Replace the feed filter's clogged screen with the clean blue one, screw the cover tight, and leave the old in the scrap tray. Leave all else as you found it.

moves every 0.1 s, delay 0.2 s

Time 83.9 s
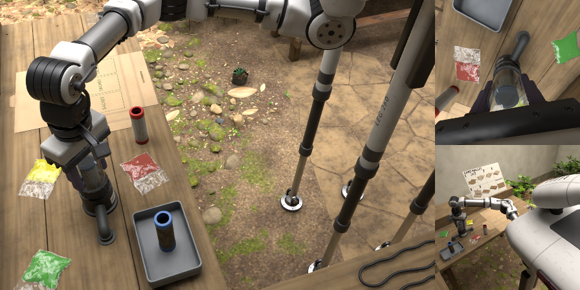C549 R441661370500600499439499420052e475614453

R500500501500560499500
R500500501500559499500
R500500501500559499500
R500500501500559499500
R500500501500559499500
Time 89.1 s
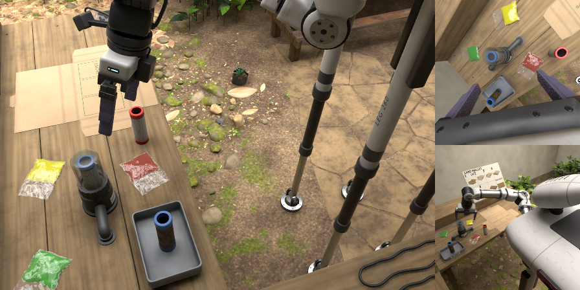C549 R458631382474595482518523596109e483598478

hold
hold
hold
hold
hold
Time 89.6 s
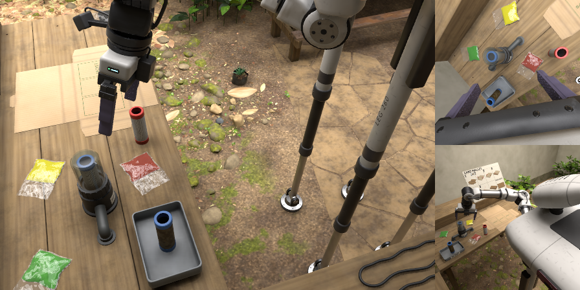C549 R458631382474595482518523596109e483598478

done
